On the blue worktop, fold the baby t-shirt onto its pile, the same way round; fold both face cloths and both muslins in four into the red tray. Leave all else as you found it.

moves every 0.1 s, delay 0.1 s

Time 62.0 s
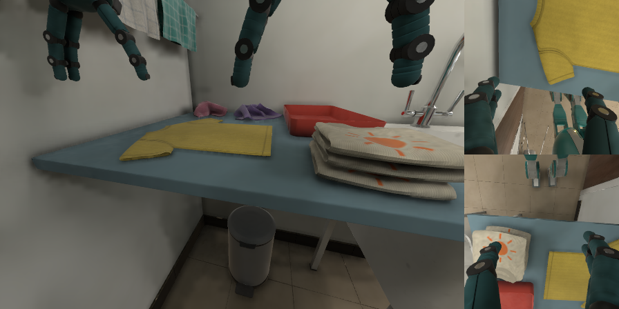C523 R519493289500600500401500515126t500425646i512574647m488574647e592450279 L444491326501600500599499486126t500575645i512426647m488426647e496429273 E507523

hold
E510493
E535477
E568456
E597438
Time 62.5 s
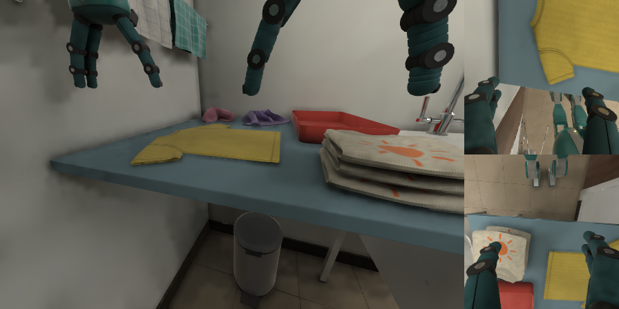C520 R524494287500600500403500522126t500425646i512574647m488574647e596451271 L452493329501600499598499478126t500575645i512426647m488426647e499431273 E512520

E610430
E603434
E578450
hold
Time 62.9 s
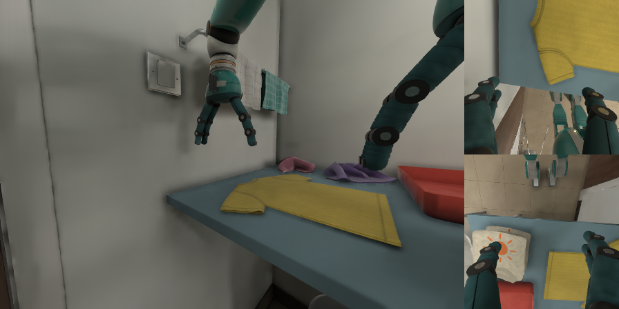C502 R550502268500600500424500565126t500425646i512574647m488574647e607459220 L505501339500600499576499436126t500575645i512426647m488426647e522439267 E539503

hold
hold
hold
hold
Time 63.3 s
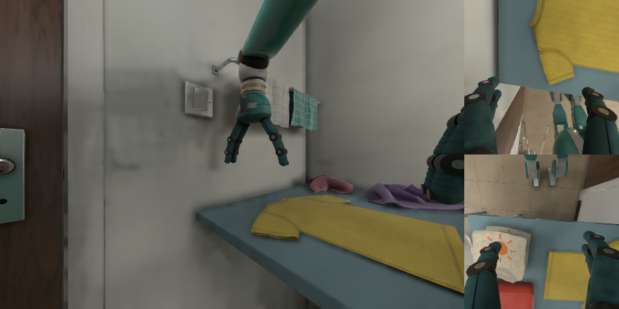C500 R553503264500600500428500570126t500425646i512574647m488574647e606460213 L513502338500600499572499430126t500575645i512426647m488426647e524440265 E543500

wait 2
E493506
E470526
E440553
E416575
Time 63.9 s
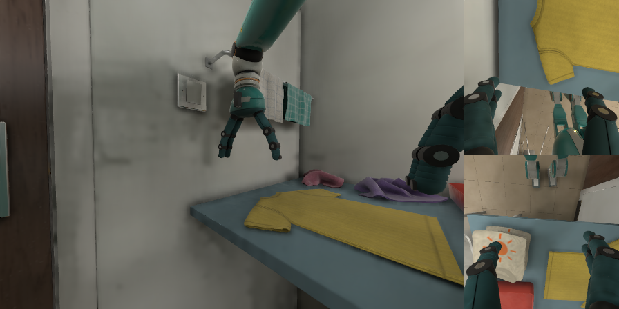C505 R549501270500600500422500562126t500425646i512574647m488574647e607458224 L501499339500600499579499438126t500575645i512426647m488426647e520438267 E537505

E411579
E428564
hold
hold
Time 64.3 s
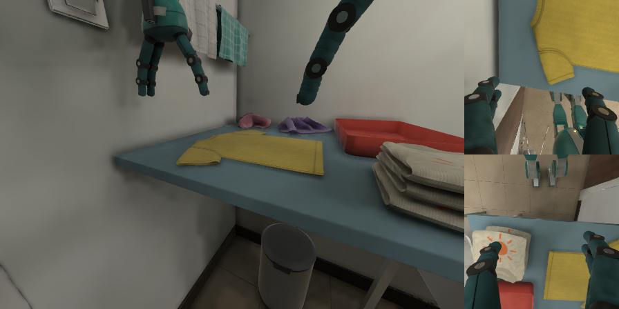C522 R532493284500600500406500534126t500425646i512574647m488574647e601450259 L465492334500600499594499466126t500575645i512426647m488426647e505430272 E518522

hold
hold
hold
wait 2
R499501503t500507500i500493500m500493500 L501501499t500492500i500508500m500508500
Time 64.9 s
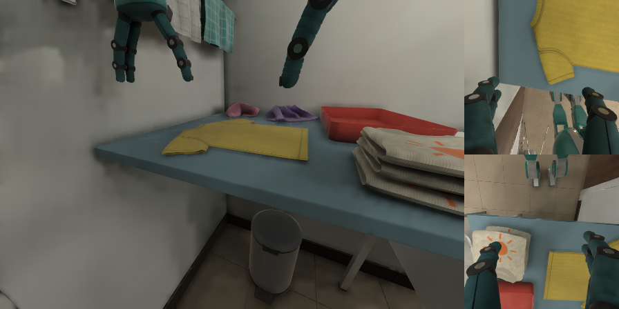C523 R530493284500600500405500532126t500425646i512574647m488574647e600450261 L462491334500600499595499469126t500575645i512426647m488426647e504430273 E517523

R499502506t500512500i500488500m500488500 L503502498500499500500t500488500i500512500m500512500
R498503510500501500500t500511500i500489500m500489500 L504504498t500489500i500512500m500512500
R498503513500502500500t500509499i500490499m500490499 L505505497500499500500t500491500i500511500m500511500
R497503514t500507500i500489500m500489500 L505506496500498500500t500493500i500511500m500511500
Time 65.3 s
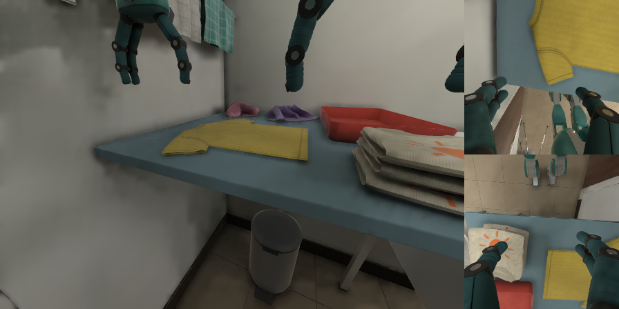C523 R530494288500600500406500533106t500437646i512561647m488561647e599451263 L464493333500600499595499470106t500563646i512439647m488439647e505431271 E517523

R498503514500501500500t500506500i500489500m500489500 L506505496500498500500t500494500i500511500m500511500
R498504514500501500500t500506500i500488500m500488500 L506505496t500494500i500511500m500511500
R497504514501502500500t500506500i500489500m500489500 L506505496500499500500t500494500i500511500m500511500
R497504514t500507500i500489500m500489500 L505505497500498500500t500493500i500511500m500511500
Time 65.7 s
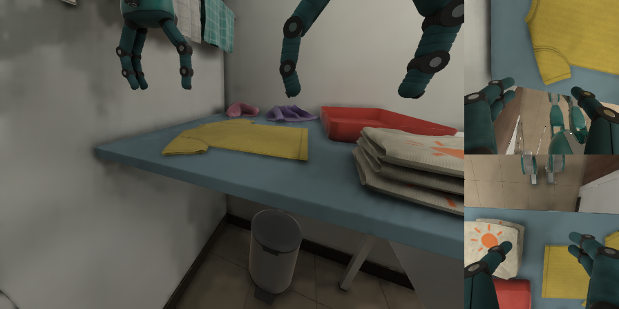C523 R529495294500600499406500535088t500444646i512549647m488549647e597452264 L466495331500600500596500472088t500556646i512451647m488451647e507432270 E517523

R497503514500501500500t500508500i500488500m500488500 L506505497500498500500t500492500i500511500m500511500
R498503514500501500500t500509500i500488500m500488500 L506506496500498500500t500491500i500512500m500512500
R498503514501502500500t500509500i500488500m500488500 L505506496t500491500i500512500m500512500
R497504514t500509500i500495500m500495500 L505505496500499500500t500491500i500506500m500506500
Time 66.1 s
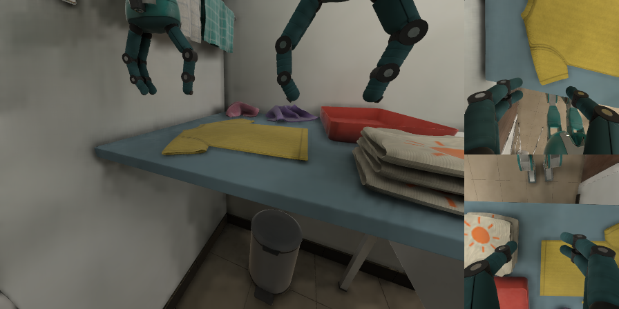C523 R528497300500600500407500537065t500453646i512536647m488536647e594453266 L468497329500600500597500475066t500547646i512464647m488464647e509434268 E517523

R497504514500501500500t500509500i500495500m500495500 L506505497500498500500t500491500i500506500m500506500
R498503514500501500500t500511500i500496500m500496500 L506505497t500489500
R498503514500502500500t500508500i500499500m500499500 L505505496500499500500i500501500m500501500
R497503514t500508498i500492498m500492498 L505505496500498500500t500492498i500508498m500508498
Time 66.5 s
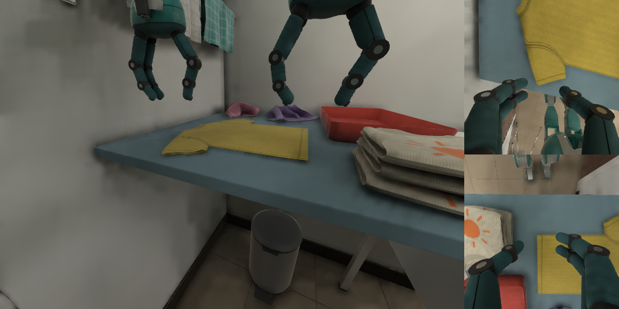C523 R527498307500600499408500539046t500466646i512529647m488529647e590454269 L471500327500600500597500477047t500534646i512471647m488471647e511437265 E517523

R497504514501501500500t500503500i500499500m500499500 L506505496t500496500i500501500m500501500
R497504514501501500500t500507499i500494499m500494499 L506505496500498500500t500492498i500506499m500506499
R498504514500502500500t500515496i500490497m500490497 L506505496t500499500i500498500m500498500e503501494
R497503513t500501500i500502500m500502500 L505505497500499500500i500498500m500498500
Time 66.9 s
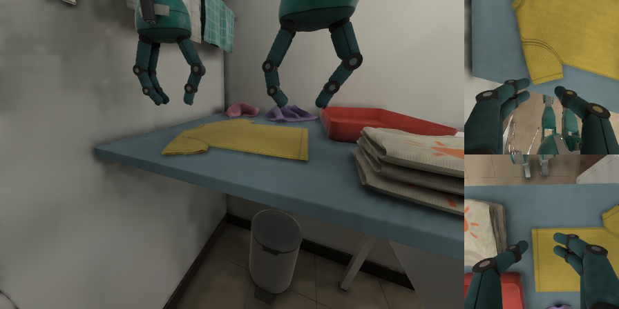C523 R526500312500600500409500541037t500471645i512526646m488526646e588455270 L473502326500600500598500479037t500528645i512474646m488474646e512438263 E517523

R497503513501501500500i500504501m500504501 L505505497500498500500t500502501
R498503511501501500500i500507502m500507502 L504504497
R499502508 L503503498
L502502499
